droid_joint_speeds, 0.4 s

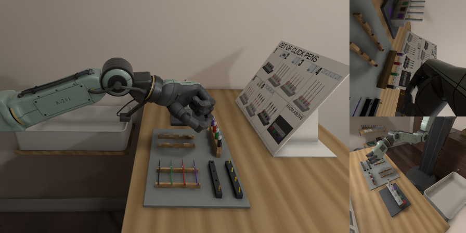R joints 4 12 97 8 -42 -72, 762 -51 931, 65 -52 -55, 67 74 8, 0, tips 22 46 129, 25 63 131, 8 54 75, -13 52 67. Torso joints 662. Camera 544 -578 1225, 20 88 -43, 98 -21 3

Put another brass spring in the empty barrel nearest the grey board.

[-0.44, 0.04, 0.06, -0.54, 0.01, 0.46, 1.00, 0.000, 0.000, 0.000, 0.000, 0.000, 0.000, 0.000, 0.000, 0.000, 0.000, 0.000, 0.000, 0.000]
